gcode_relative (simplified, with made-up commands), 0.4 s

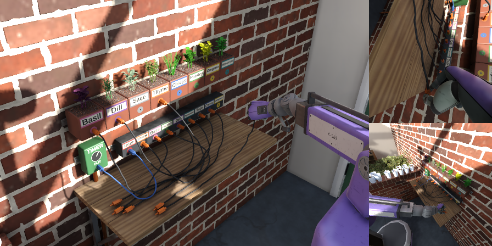R 645 -346 96, 48 -61 -64, 75 66 -6, 0, tips 18 39 121, 16 62 122, 7 32 70, -8 29 64, -17 31 56. Base. Camera -27 817 878, 58 -62 -53, -73 -68 0

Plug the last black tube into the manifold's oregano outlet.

G91 G1 X45.5 Y1.5 Z-3.3 A1.9 B-0.8 C23.1 S0.0
M100 (thumb) -2.2 0.6 0.2
